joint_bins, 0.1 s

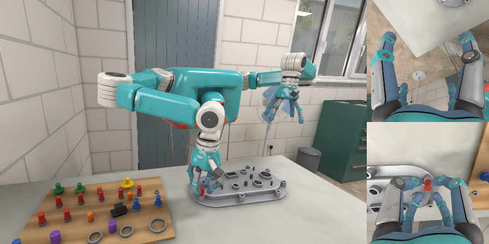R joints 69 64 -71 97 -90 83 21, 469 -315 938, -5 0 -100, -91 -42 5, 30, tips 0 -22 123, 21 0 123, 0 22 123, -21 0 123. L joints 89 46 -63 106 -81 99 -11, 413 122 1092, 0 0 -100, 0 -100 0, 126, tips 0 73 123, 73 0 123, 0 -73 123, -73 0 123. Torso joints 480. Base. Camera 812 -593 1253, -83 49 -27, 50 86 4

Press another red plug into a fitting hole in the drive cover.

129 134 130 133 131 131 126 62 128 128 128 128 128 128 128 128 128 128 128 128 128 128 128 128 128 128 128 255 128 128 128 128 128 128 128 128 128 128 128 128 128 128 128 128
